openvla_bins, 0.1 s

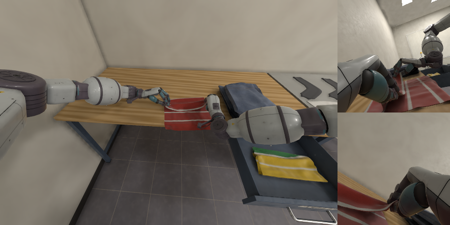R 253 -71 746, 7 -17 98, 5 -98 -17, 0, tips 18 53 153, 32 63 155, 7 62 153. L -15 -55 737, 72 62 31, -69 63 35, 0, tips 18 -52 154, 29 -63 155, 5 -65 156. Base. Head 5 45. Camera 1328, 0 -71 -71

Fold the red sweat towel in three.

129 129 128 128 128 128 0 128 128 128 128 128 128 128 128 128 128 129 129 128 128 128 0 128 128 128 128 128 128 128 128 128 128 128 128 128 128
